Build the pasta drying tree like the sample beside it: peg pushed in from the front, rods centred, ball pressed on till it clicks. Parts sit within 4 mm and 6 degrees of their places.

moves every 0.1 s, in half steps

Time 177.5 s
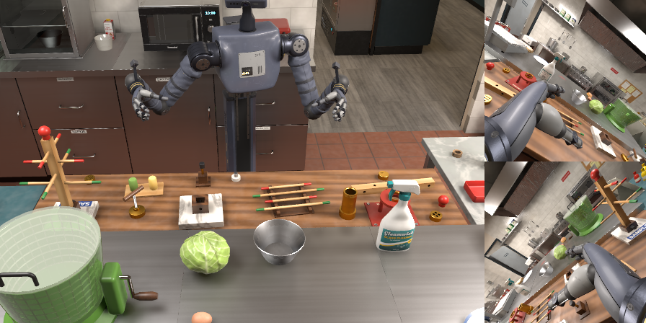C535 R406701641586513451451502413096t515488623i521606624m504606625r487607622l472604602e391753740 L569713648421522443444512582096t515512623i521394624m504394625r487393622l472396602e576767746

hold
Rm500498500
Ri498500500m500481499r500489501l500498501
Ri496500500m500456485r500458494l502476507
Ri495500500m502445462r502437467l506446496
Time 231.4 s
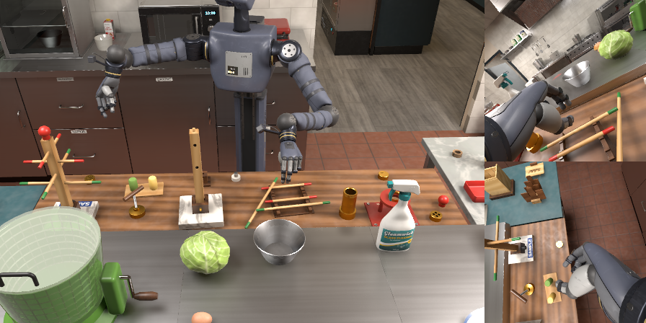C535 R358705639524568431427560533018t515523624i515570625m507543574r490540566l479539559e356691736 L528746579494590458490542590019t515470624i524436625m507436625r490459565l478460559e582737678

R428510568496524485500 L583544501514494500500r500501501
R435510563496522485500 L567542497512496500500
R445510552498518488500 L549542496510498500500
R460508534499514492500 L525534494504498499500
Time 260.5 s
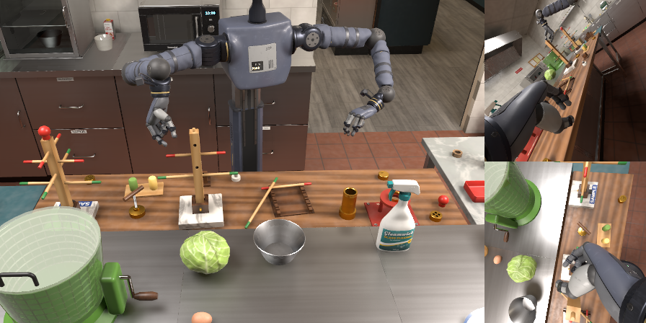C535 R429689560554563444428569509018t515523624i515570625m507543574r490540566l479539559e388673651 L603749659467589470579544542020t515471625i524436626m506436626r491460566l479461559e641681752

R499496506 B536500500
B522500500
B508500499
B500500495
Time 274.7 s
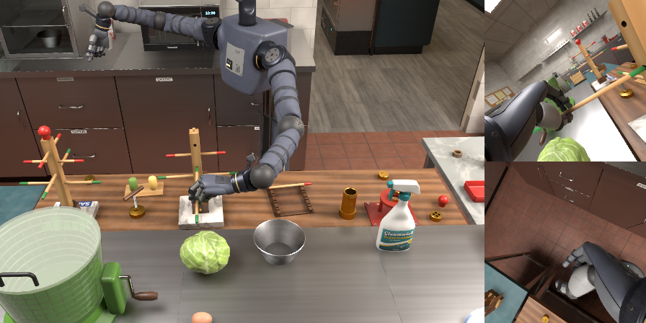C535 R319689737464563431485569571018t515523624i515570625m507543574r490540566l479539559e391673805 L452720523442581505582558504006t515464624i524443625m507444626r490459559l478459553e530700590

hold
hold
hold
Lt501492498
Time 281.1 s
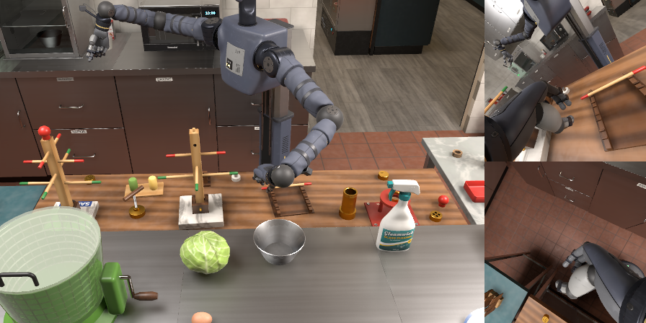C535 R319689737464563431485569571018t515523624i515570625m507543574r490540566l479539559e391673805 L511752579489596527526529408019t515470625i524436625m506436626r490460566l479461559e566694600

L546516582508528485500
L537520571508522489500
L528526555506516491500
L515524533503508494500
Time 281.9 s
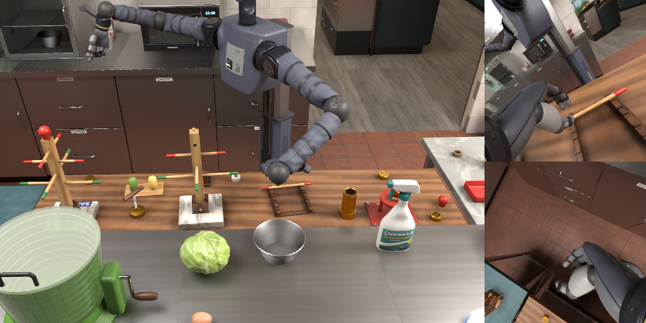C535 R319689737464563431485569571018t515523624i515570625m507543574r490540566l479539559e391673805 L520759597505594533512532406019t515470625i524436625m506436626r490460566l479461559e571688601

L501514504
L502528511502500500500
L502534512
L502536512
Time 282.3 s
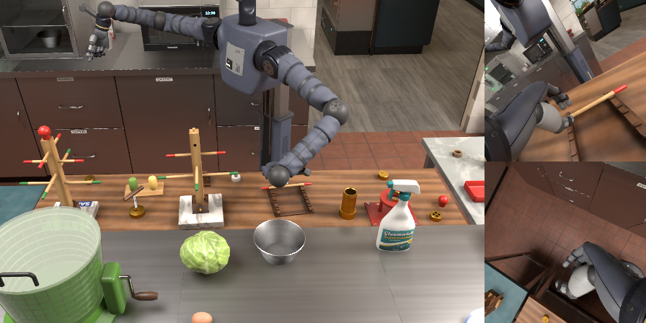C535 R319689737464563431485569571018t515523624i515570625m507543574r490540566l479539559e391673805 L520764599505594534512533406019t515470625i524436625m506436626r490460566l479461559e571692602

L502532511500500502500
L503526509
L501518506
L499510504
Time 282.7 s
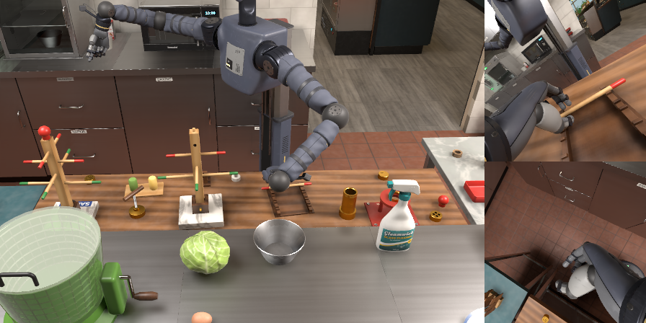C535 R319689737464563431485569571018t515523624i515570625m507543574r490540566l479539559e391673805 L521770601504594534512533406019t515470625i524436625m506436626r490460566l479461559e571696603

L500504502
hold
hold
hold
Lt500494500i500505500m500506500
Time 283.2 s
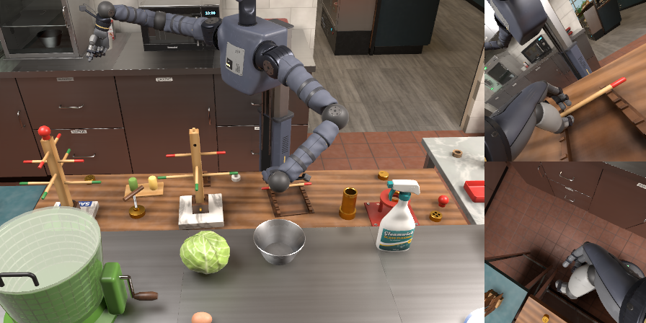C535 R319689737464563431485569571018t515523624i515570625m507543574r490540566l479539559e391673805 L521771601504594534512533406019t515470625i524436625m506436626r490460566l479461559e571697604

hold
Lt500494500i500505500m500506500
Lt500494500i500505500m500506500
Lt500498499i500505500m500501499
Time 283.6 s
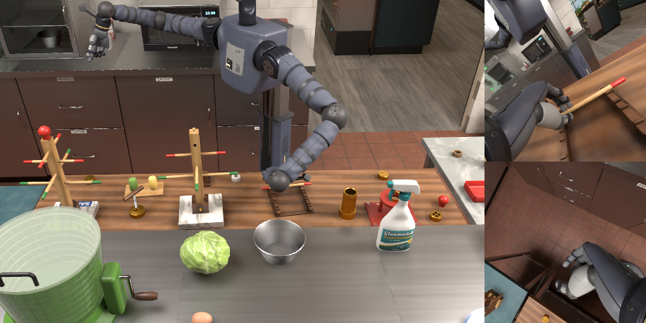C535 R319689737464563431485569571018t515523624i515570625m507543574r490540566l479539559e391673805 L521771601504594534512533406008t515465625i524442625m507442626r490460566l479461559e571697604

Lt500498499i500502500m500503499
Lt500493498i499502499m500504498
Lt501491498r500500497l500500497
hold
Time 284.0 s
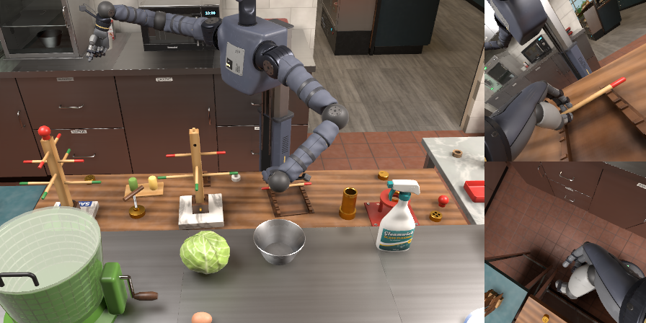C535 R319689737464563431485569571018t515523624i515570625m507543574r490540566l479539559e391673805 L521770601504594534512533406006t515464625i524443626m507443626r490460564l479461558e571697604

Lm499504498r500500497
Li499503499r500500497l501500498
Ll501499498
hold
L500496500r500499498l500499499
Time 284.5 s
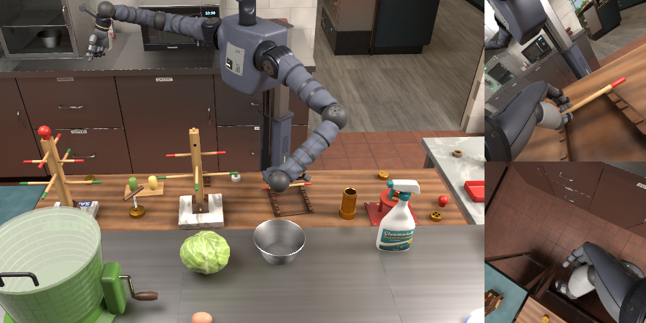C535 R319689737464563431485569571018t515523624i515570625m507543574r490540566l479539559e391673805 L521770601504594534512533406006t515464625i523443626m506443626r490460560l479460555e571697604

L500486500
L497468495500496500500
L492448487500492500500
L482434471500482500500
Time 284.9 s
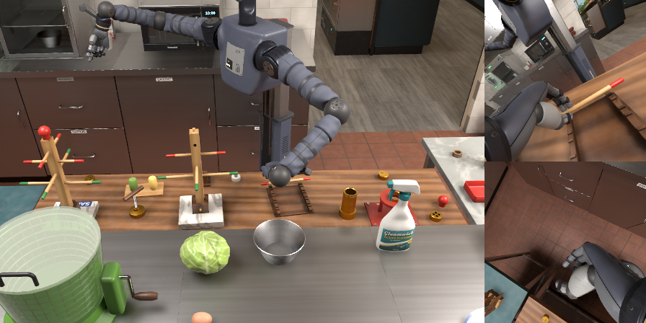C535 R319689737464563431485569571018t515523624i515570625m507543574r490540566l479539559e391673805 L519762599502594534516533407006t515464625i523443625m506443626r490459559l479459554e572691602

L469432453500470502500
L461434441498464502500
L459434439498464502500e494466489
L459434439500462502500
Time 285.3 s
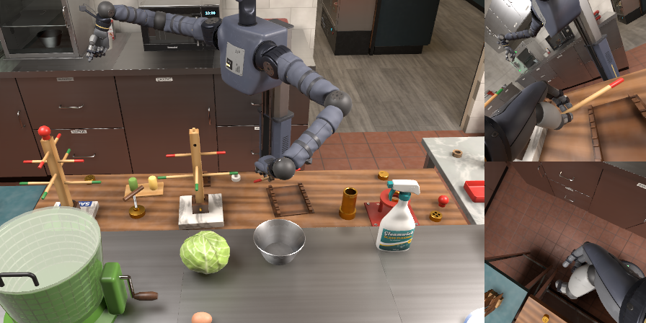C535 R319689737464563431485569571018t515523624i515570625m507543574r490540566l479539559e391673805 L510747586492595532540532414006t515464625i523443625m506443626r490459559l479459554e571682600

L461436441499462504500
L461436441497462504500
L459436441498462502500t500493498m500504499r499499500l500500499
L459434441498464502500
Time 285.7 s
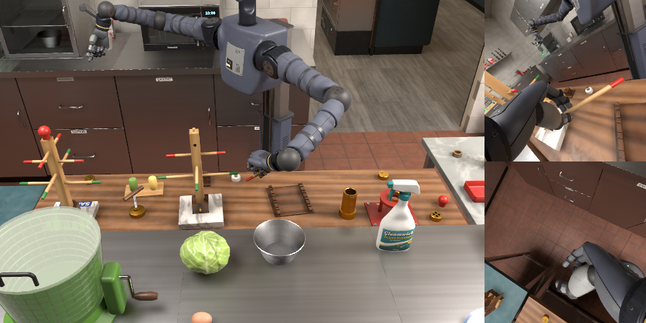C535 R319689737464563431485569571018t515523624i515570625m507543574r490540566l479539559e391673805 L501732573482595527563532429006t515464625i523443625m506443626r490459559l479459554e570677598

L459436439500464502500
L459436439500462502500
L457436440497462504500
L457436440497462504500
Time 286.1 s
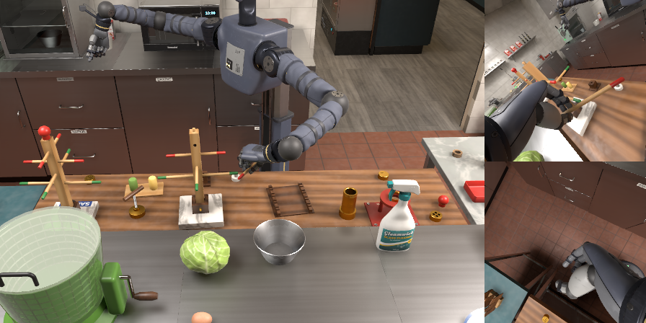C535 R319689737464563431485569571018t515523624i515570625m507543574r490540566l479539559e391673805 L491718559473594520580533449006t515464625i523443625m506443626r490458559l478459553e567681597

L457438440499462504500
L455436440499462504500
L453438440499462504500
L449440439499464506500
